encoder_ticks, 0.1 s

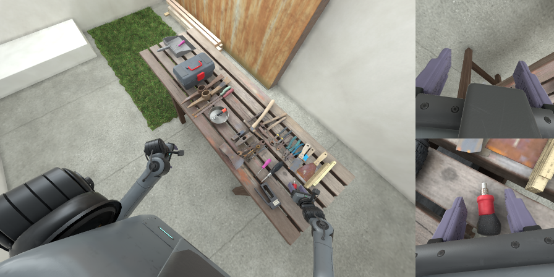R joints 10 33 -19 54 -25 -3 -155, 536 -403 745, 65 22 -73, 31 -95 0, 56. L joints -30 2 -1 129 51 -95 61, 251 297 899, 9 -5 -99, 95 32 7, 94. Torso joints 553. Base. Camera 207 31 1660, 30 20 -93, 55 -84 0
2161,2420,1830,2657,1761,2012,287,56,1705,2074,2035,3512,2623,968,2736,94,553,0,0,2048

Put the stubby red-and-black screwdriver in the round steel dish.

2168,2417,1826,2644,1762,2016,284,56,1705,2072,2035,3511,2623,969,2735,94,553,0,0,2048
